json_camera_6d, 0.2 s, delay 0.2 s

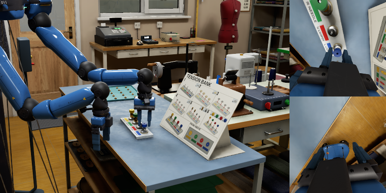R -180 192 1448, -1 96 29, -27 28 -92, 94. L -2 124 1622, -1 96 29, 100 4 -8, 34. Base. Camera 652, 1 -96 -29
{"right": {"position": [-0.180, 0.192, 1.448], "rotation": [0.962, 0.090, -0.259, -0.274, 0.276, -0.921], "gripper": 0.094}, "left": {"position": [-0.002, 0.124, 1.622], "rotation": [0.089, -0.290, 0.953, 0.996, 0.039, -0.081], "gripper": 0.034}, "base": [0.000, 0.000, 0.000]}

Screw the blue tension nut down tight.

{"right": {"position": [-0.180, 0.192, 1.448], "rotation": [0.962, 0.090, -0.259, -0.274, 0.275, -0.921], "gripper": 0.094}, "left": {"position": [-0.002, 0.124, 1.622], "rotation": [-0.489, -0.259, 0.833, 0.872, -0.129, 0.472], "gripper": 0.019}, "base": [0.000, 0.000, 0.000]}
